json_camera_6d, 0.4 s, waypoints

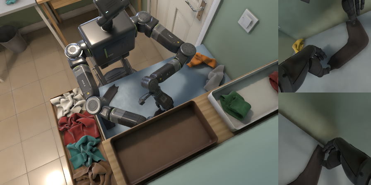R 120 312 946, 2 39 92, 45 82 -36, 30, tips 15 24 124, 21 69 125, 4 70 125, -12 70 121, -28 72 109. L 141 98 1035, 6 42 91, -81 -51 29, 36, tips 15 -21 124, 21 -72 125, 4 -72 125, -13 -73 122, -27 -75 109. Base. Camera 1043, -3 -40 -92
{"right": {"position": [0.120, 0.312, 0.946], "rotation": [0.892, -0.423, 0.160, 0.451, 0.818, -0.356], "gripper": 0.030, "thumb": [0.015, 0.024, 0.124], "index": [0.021, 0.069, 0.125], "middle": [0.004, 0.070, 0.125], "ring": [-0.012, 0.070, 0.121], "little": [-0.028, 0.072, 0.109]}, "left": {"position": [0.141, 0.098, 1.035], "rotation": [-0.579, 0.753, -0.312, -0.813, -0.507, 0.285], "gripper": 0.036, "thumb": [0.015, -0.021, 0.124], "index": [0.021, -0.072, 0.125], "middle": [0.004, -0.072, 0.125], "ring": [-0.013, -0.073, 0.122], "little": [-0.027, -0.075, 0.109]}, "base": [0.000, 0.000, 0.000]}

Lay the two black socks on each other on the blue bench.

{"right": {"position": [0.131, 0.317, 0.945], "rotation": [0.893, -0.423, 0.153, 0.449, 0.816, -0.363], "gripper": 0.030, "thumb": [0.015, 0.024, 0.124], "index": [0.021, 0.069, 0.125], "middle": [0.004, 0.070, 0.125], "ring": [-0.012, 0.070, 0.121], "little": [-0.028, 0.072, 0.109]}, "left": {"position": [0.139, 0.100, 1.037], "rotation": [-0.579, 0.754, -0.309, -0.813, -0.509, 0.281], "gripper": 0.036, "thumb": [0.015, -0.021, 0.124], "index": [0.021, -0.072, 0.125], "middle": [0.004, -0.072, 0.125], "ring": [-0.013, -0.073, 0.122], "little": [-0.027, -0.075, 0.109]}, "base": [0.000, 0.000, 0.000]}
